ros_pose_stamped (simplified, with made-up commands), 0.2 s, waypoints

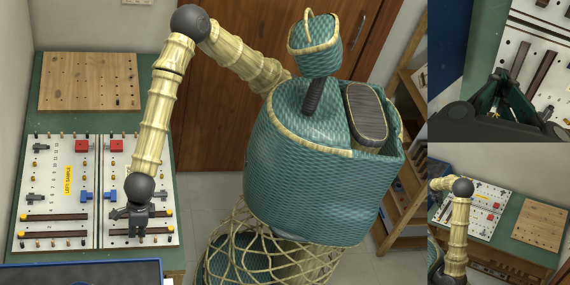R 537 287 76, 0 0 -100, 15 -99 0, 0. Base. Camera 479 1203 1472, -9 -69 -72, -99 -1 14
pose: {position: {x: 0.5370, y: 0.2870, z: 0.0762}, orientation: {x: 0.997, y: 0.074, z: 0.000, w: 0.002}}
gripper: {position: 0.0000}
base: {forward: 0.0000, left: 0.0000, turn_left: 0.000}

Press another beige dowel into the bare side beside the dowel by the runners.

pose: {position: {x: 0.5368, y: 0.2861, z: 0.0756}, orientation: {x: 0.997, y: 0.074, z: 0.001, w: 0.004}}
gripper: {position: 0.0005}
